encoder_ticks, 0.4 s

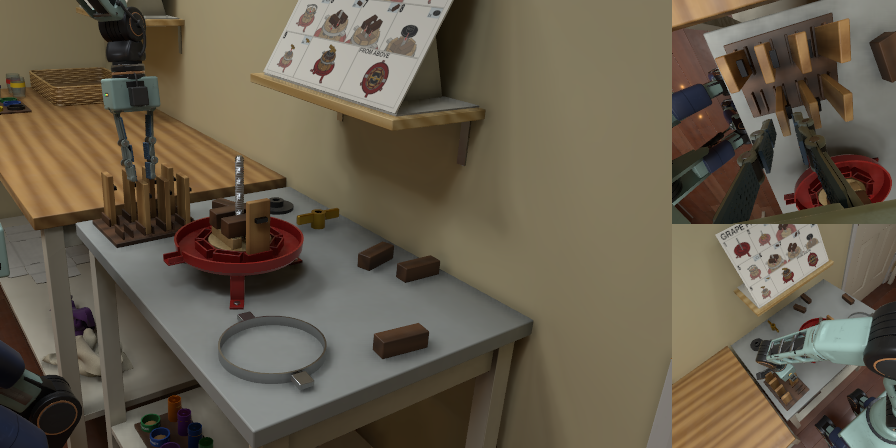R joints -36 17 -5 118 -10 50 -57, 383 166 143, 1 -17 -98, 100 8 0, 26. Torso joints 295. Base. Camera 19 -1106 550, 51 77 -37, 84 -54 5
1635,2245,1986,3390,1939,2614,1401,26,295,0,0,2048

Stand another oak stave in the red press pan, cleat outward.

1638,2269,1985,3412,1930,2564,1410,26,295,0,0,2048
